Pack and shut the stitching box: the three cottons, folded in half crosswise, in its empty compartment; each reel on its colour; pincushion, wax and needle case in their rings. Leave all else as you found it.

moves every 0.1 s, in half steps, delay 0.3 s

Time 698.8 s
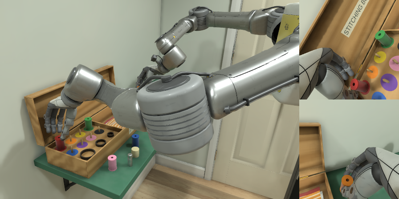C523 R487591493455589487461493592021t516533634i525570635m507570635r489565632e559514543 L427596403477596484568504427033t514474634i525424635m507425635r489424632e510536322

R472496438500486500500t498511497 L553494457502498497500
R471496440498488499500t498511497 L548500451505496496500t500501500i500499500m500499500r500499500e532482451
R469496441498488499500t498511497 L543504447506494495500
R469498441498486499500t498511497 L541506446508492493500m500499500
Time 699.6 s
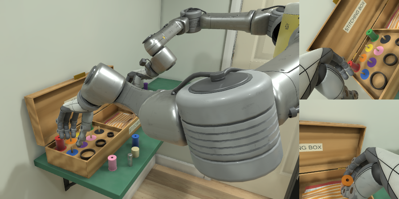C523 R474591467462590479444495582021t516533634i525570635m507570635r489565632e546516525 L446593385481598489572506431035t514475634i525424635m507424635r489423632e525529299

R471496440498486499500t498511497 L540506445509492494500
R472496441500486500500t498511497 L537504445509492494500t500501500m500499500r500499500
R475496451500488500500t498511497 L535504451506494495500
R480498460500492500500t498511497 L529504462506496495500
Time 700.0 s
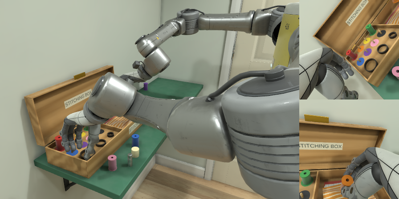C523 R467591453465590476436496577021t516533634i525570635m507570635r489565632e542517515 L455595373485599494576507435036t514476634i525423635m507423635r489422632e535524290

R488498473497494500500t498511497 L521502476
R493498482t498511497 L513500483501498498500
R496496495500498500500t498511497 L509498492501498498500
Rt498511497
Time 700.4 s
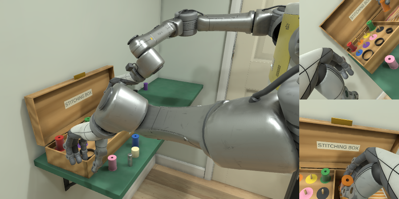C523 R461591443468591473430497572021t516533634i525570635m507570635r489565632e539518508 L461596363489599499579508439038t514476634i525423635m507422635r489421632e542519285

R503498500t498511497
R503498500499500502500t498511497 L502498501
Rt498511497
Rt498511497
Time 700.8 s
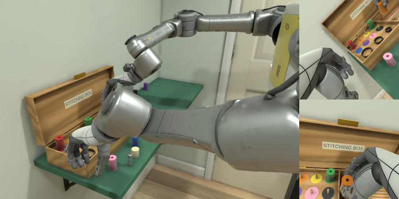C523 R460591441469591472429497571021t516533634i525570635m507570635r489565632e539518507 L462596362490599500579508440038t514476634i525423635m507422635r489421632e543519284

Rt498511497e500510497
Rt498511497e500512500 Le496504502
Rt498511497
R503496502t498511497e500512500 L504496501e500506500
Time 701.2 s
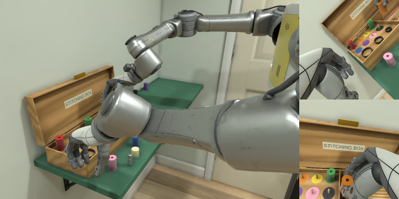C523 R460591441468591472429497571021t516533634i525570635m507570635r489565632e539518507 L462596361490599500579508440038t514476634i525423635m507422635r489421632e543519284

Rt498511497e499514502 Le500510500
Rt498511497e499518502 Le500514500
Rt498511497e500518500 L502496501e500512500
Rt498511497e500516500 Le502512501
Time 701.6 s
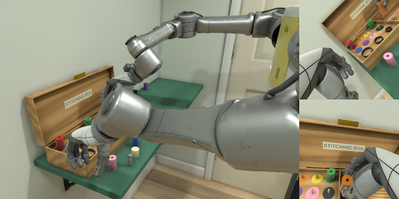C523 R460590441468591472429497571021t516533634i525570635m507570635r489565632e539520508 L462596361490599500579508440038t514476634i525423635m507422635r489421632e544519284

Rt498511497e500518500 Le502516501
Rt498511497e500522500 Le502520501
Rt498511497e500520500 Le502520501
Rt498511497e500518500 Le502520501
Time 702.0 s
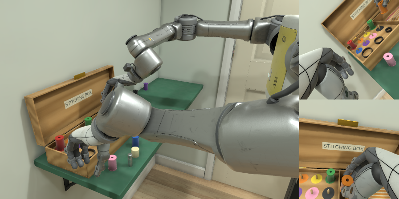C523 R460590441468591472429497571021t516533634i525570635m507570635r489565632e539523509 L462596361490599500579508440038t514476634i525423635m507422635r489421632e545522283

Rt498511497e501518498 Le502520501
Rt498511497e501520498 Le502522501
Rt498511497e501522498 Le502522501
R503498500t498511497i498492498e501520498 Le500522503
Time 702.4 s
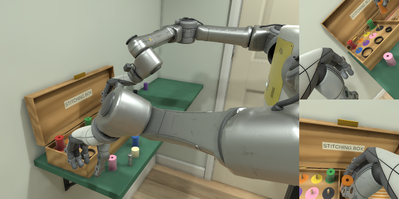C523 R460590441468591472429497571021t516533634i525570635m507570635r489565632e540527510 L462596362490599500579508440038t514476634i525423635m507422635r489421632e546525283

Rt498511497e501518498 Le500520503
R503498502t498511497
R503498502t498511497e500508497 L503500502e496510502
Rt497511497
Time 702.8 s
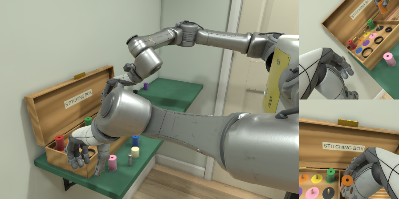C523 R460591441468591472429497571021t516533634i525570635m507570635r489565632e540530510 L462596361490599500579508440038t514476634i525423635m507422635r489421632e547529283

Rt497511497
Rt497511497
Rt497511497
Rt497511497
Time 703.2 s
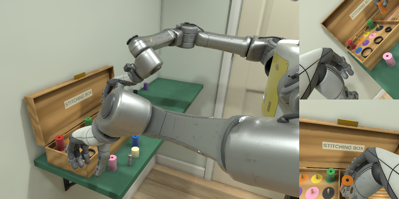C523 R460590441468591472429497571021t516533634i524570635m507569635r489565632e540531510 L462596362490599500579508440038t514476634i525423635m507422635r489421632e547529283

Rt497511497
R498498493t497511497
R491498486t497511497
R484500475t497511497
R480500464t497511497
